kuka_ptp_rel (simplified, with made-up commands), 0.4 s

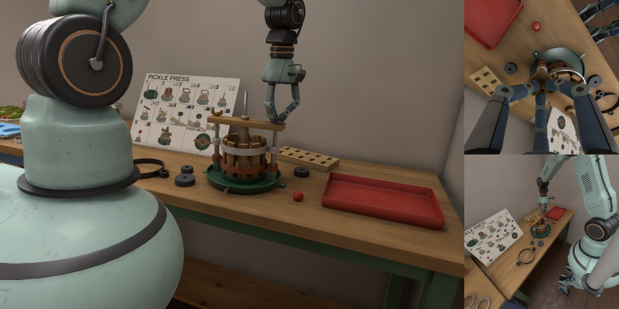R joints 19 24 103 3 48 -128, 460 -158 198, 0 1 -100, -29 96 1, 11, tips 0 -12 145, 14 7 144, -12 4 147. Torso joints 315. Base. Camera -321 -384 366, 86 39 -32, 42 -91 2

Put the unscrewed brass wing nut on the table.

PTP_REL {A1 0.02, A2 -0.90, A3 -0.29, A4 -0.14, A5 1.01, A6 -24.35}
GRIP(0.0)
SET_thumb({thumb_x -1.0, thumb_y -1.1, thumb_z -0.1})
SET_index({index_x -0.3, index_y 1.8, index_z 0.1})
